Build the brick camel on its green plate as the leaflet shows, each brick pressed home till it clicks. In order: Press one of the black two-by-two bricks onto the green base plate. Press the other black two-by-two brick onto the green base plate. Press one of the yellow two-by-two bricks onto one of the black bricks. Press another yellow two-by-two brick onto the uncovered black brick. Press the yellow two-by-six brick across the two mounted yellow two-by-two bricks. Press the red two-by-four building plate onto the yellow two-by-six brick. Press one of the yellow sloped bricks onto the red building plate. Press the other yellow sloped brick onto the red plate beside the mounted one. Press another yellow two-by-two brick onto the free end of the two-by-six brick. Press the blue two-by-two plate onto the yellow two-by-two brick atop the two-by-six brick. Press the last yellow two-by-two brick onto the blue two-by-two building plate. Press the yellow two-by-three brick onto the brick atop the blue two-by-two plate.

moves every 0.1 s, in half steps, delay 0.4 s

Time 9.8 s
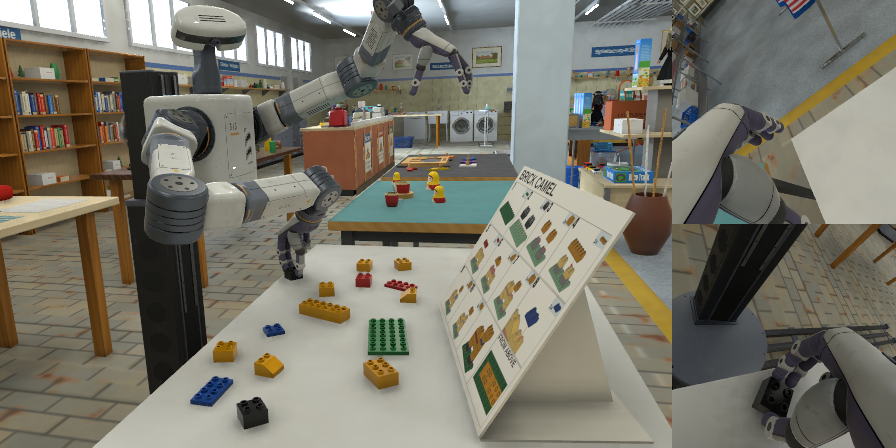C512 R469587546500600500447500585032t515523624i524569625m506571625r490540566l478539560e428537471 L555491564500600500403500526096t515512623i521394624m504394625r487393622l472396602e513478644

R501494498t502523494i499488498m500493497r500500497l501501498
R501486496500502500500t503535488i498483495m500487494e499488496
R506476489500508500500t504536486i498481494m499484493r500500497l501501497e492480491
R511472479500516500500i497480493m499483493r500500497
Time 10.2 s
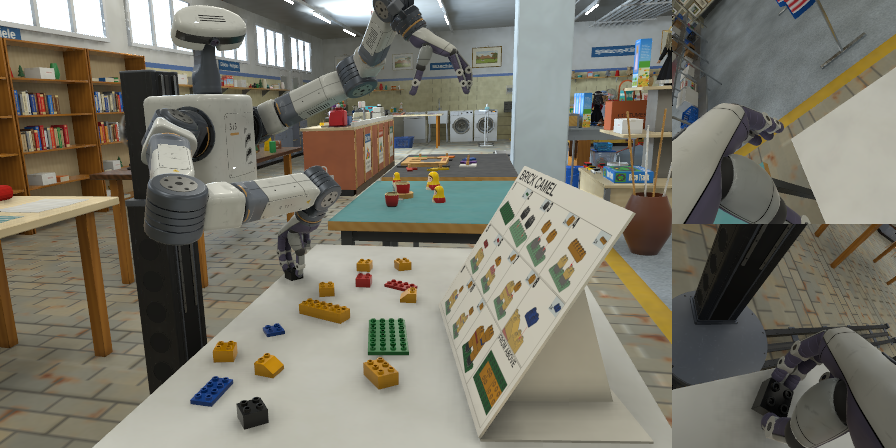C512 R469587547500600500447500585030t515522624i524568625m506567625r490540566l478539560e428537471 L555491564500600500403500526096t515512623i521394624m504394625r487393622l472396602e513478644

R520474466500528500500r500500497l500500498
R525480456500536500500r500500497l500500498
R528484453500538500500r500500497l500500498
R528484453500538500500
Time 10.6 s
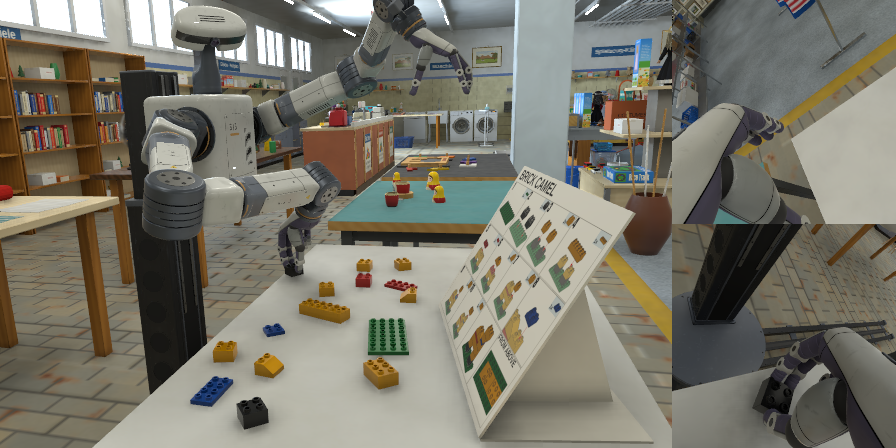C512 R469584545500600500451500587026t515526624i524567625m506567625r490540563l479540557e427535470 L555491564500600500403500526096t515512623i521394624m504394625r487393622l472396602e513479644

R528486453500540500500r500501497l500501498
R529486451500540500500
R529490451500540500500
R529492451501540498500r500501499l500501498
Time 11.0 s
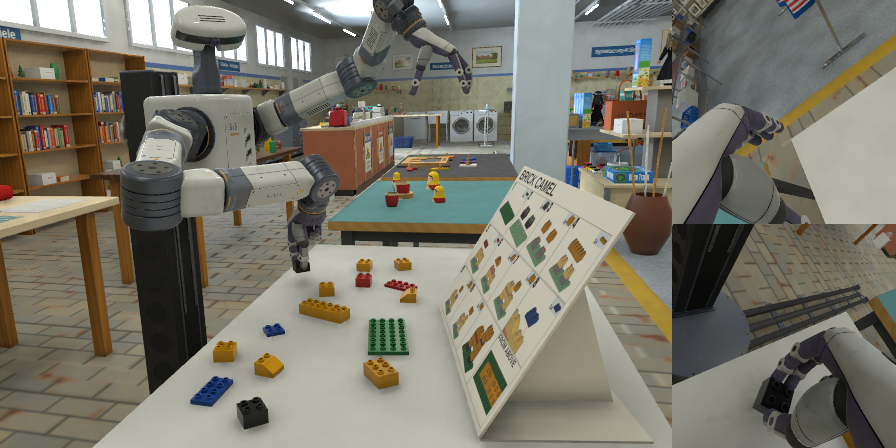C512 R474580536500600500473500596026t515527624i524567625m506567625r490540559l479540554e420530467 L555491564500600500403500526096t515512623i521394624m504394625r487393622l472396602e513478644

R529498451500540500500
R529498451498540499500
R529500451498540499500r499501499
R528500453500538500500
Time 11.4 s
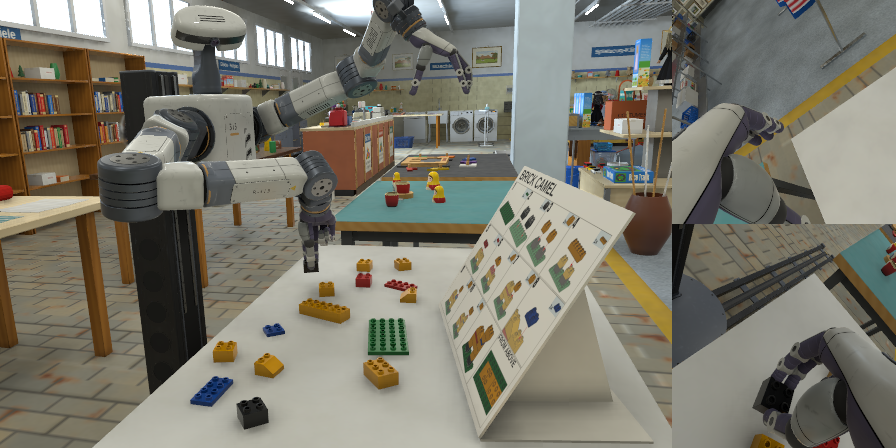C512 R480577526500600500501500600026t515527624i524567625m506567625r490541557l478541552e413526465 L555491564500600500403500526096t515512623i521394624m504394625r487393622l472396602e513478644

R528500453500540500500
R528500453500540500500
R527500450498540499500
R529500451501540498500
